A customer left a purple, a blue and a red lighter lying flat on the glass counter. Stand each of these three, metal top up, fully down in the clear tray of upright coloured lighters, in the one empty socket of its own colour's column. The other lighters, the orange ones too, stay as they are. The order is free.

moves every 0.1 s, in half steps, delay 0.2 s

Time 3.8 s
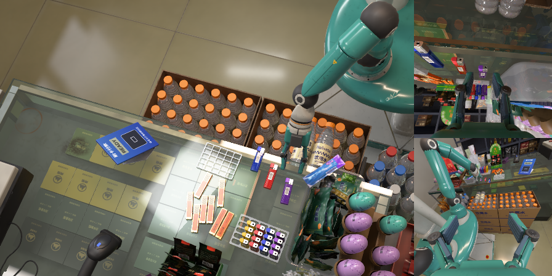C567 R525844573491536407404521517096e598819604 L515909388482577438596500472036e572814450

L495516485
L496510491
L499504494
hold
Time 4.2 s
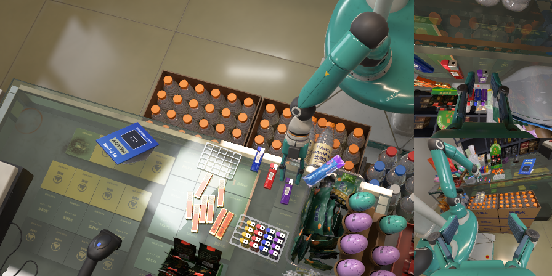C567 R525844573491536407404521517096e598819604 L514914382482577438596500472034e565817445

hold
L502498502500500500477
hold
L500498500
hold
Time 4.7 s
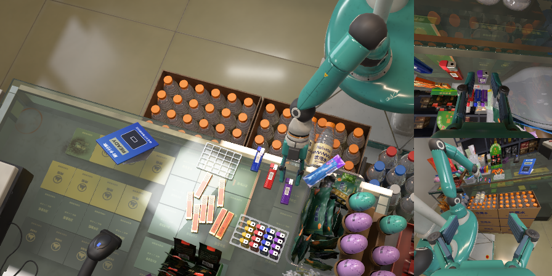C567 R525844573491536407404521517096e598819604 L514915382482577438596500472034e565817444

hold
hold
hold
hold
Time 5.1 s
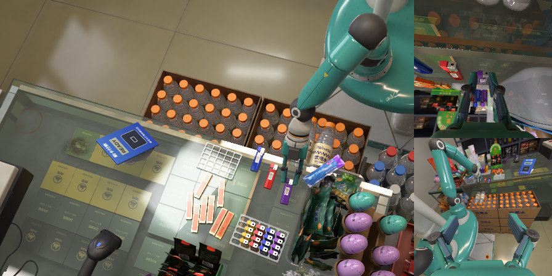C567 R525844573491536407404521517096e598819604 L514915382482577438596500472023e565817444

L494480501495510495500
L486462501491524487500
L481450498485544474500
L482448493478560461500
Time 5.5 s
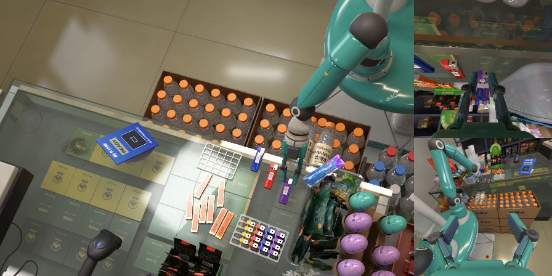C567 R525844573491536407404521517096e598819604 L512911382481575437593494464023e566816446

L485452487475568454500
L486458482472568450500
L490464480471566446500
L492468479471566444500
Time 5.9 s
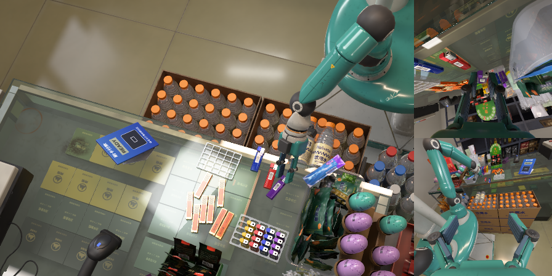C567 R525844573491536407404521517096e598819604 L509903380474572436566464434023e570815449

L495472476471566444500
L497474474471564443500
L497476472471562443500
L497480472470562441500
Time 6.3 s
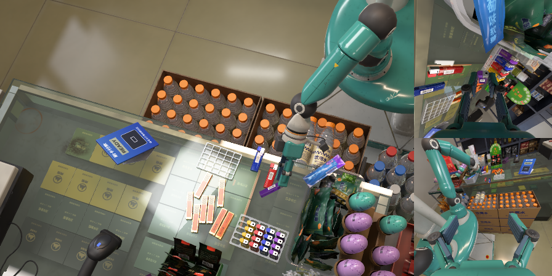C567 R525844574491536407404521517096e598819604 L508897375471569434508433426023e571814450

L498482470470560441500
L500484467470560441500
L499486465470560439500
L499486464470560439500
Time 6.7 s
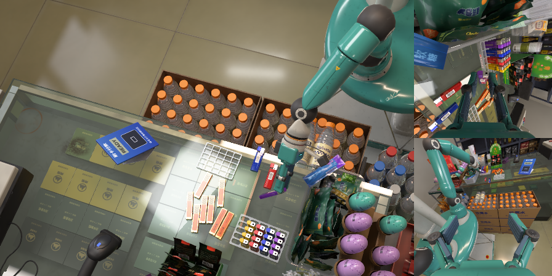C567 R525844574491536407404521517096e598819604 L507893369471567432448429452023e570815449

L501488461470558439500
L500492459469558437500
L501494453469558435500
L500498449472554438500
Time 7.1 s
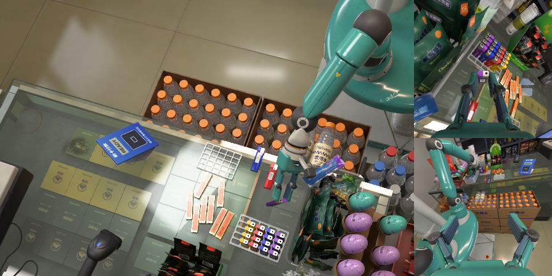C567 R525844574491536407404521517096e598819604 L507891361471566430409458498023e567816446

L501506443478542451500
L500512439485530464500
L499512451490516481500
L498506470
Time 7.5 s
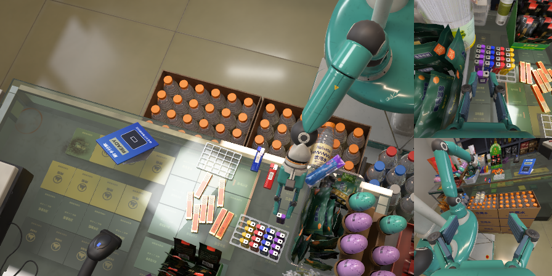C567 R525844574491536407404521517096e598819604 L507892349473564429407500536023e563819441

L500500488
hold
hold
hold
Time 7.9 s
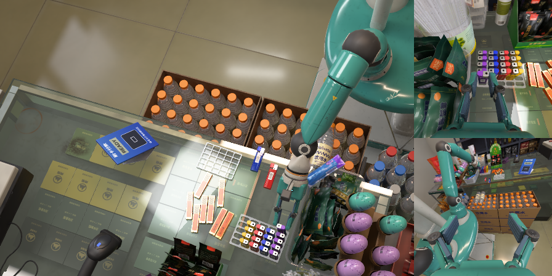C567 R525844574491536407404521517096e598819604 L506894344473564428408506540023e560822436

hold
L500500500502500498500
L500504500
L500506502
L502508502
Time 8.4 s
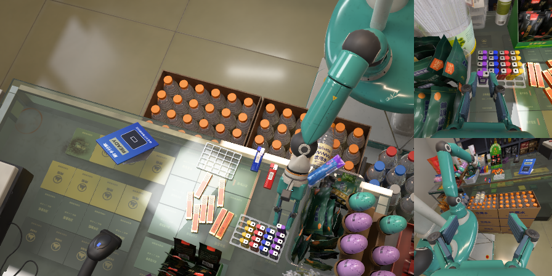C567 R525844574491536407404521517096e598819604 L506894344473564428409506540023e560822436

L500508500500500498500
L500508500
L500508500500500500500
L502508500
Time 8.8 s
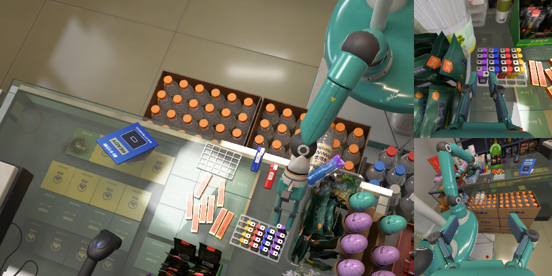C567 R525844574491536407404521517096e598819604 L506896344474565428409507540023e560823435

L502508500
L502508500
L500506500
L500506500
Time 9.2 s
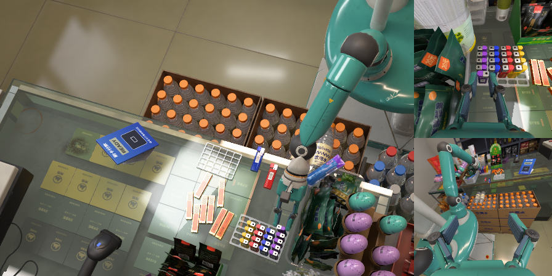C567 R525844573491536407404521517096e598819604 L506898344474565428409507540023e559823435

L500506500
hold
hold
L502500500500500500510
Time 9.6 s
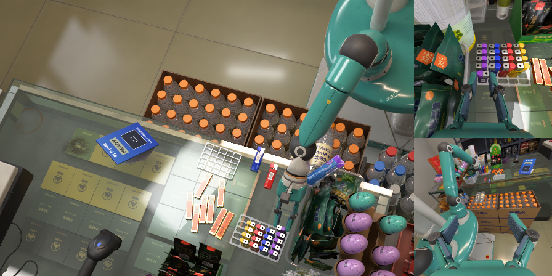C567 R525844573491536407404521517096e598819604 L506900344473564428409507540023e559824434

L502500500500500500505
hold
hold
L500496502
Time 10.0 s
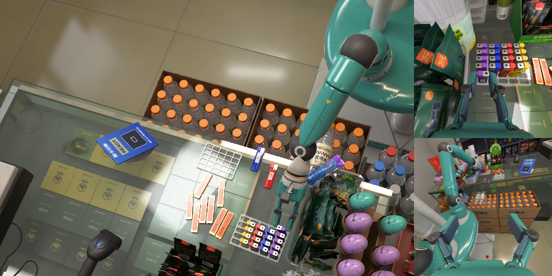C567 R525844574491536407404521517096e598819604 L506900344473564428409507540027e559824434

L503488516
L508478531503498504500
L509472549510480520500
L507476560520462541503
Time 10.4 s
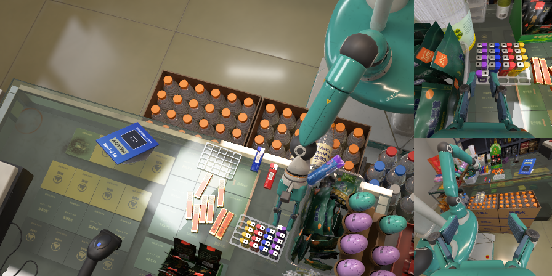C567 R525844573491536407404521517096e598819604 L507900345473564428409507540028e559823435

L502484561526450552500
L501490557529444557505
L498496553529442557500
L497498549531442555500
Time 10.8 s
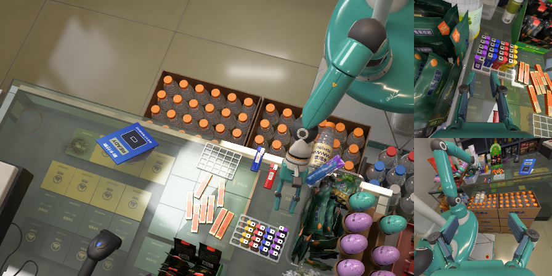C567 R525844573491536407404521517096e598819604 L508895359474567430404473510032e566817444

L497502547531442555500
L497504545531440555503
L496504544531438553500
L494504544532438551500
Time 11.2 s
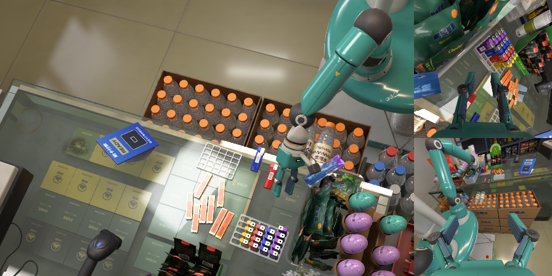C567 R525844573491536407404521517096e598819604 L507895368474570434425443468033e568815447

L494506542532438549500
L495510540532436549504
L493510538531436547500
L493510536531434545500
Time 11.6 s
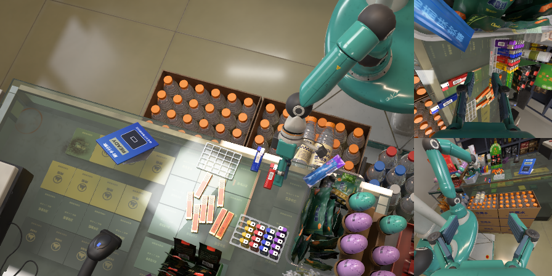C567 R525844573491536407404521517096e598819604 L506896378476576439474435429036e570815449

L494510534531432543500
L494514534532432541500
L494516532532430539500
L491516528530428537500
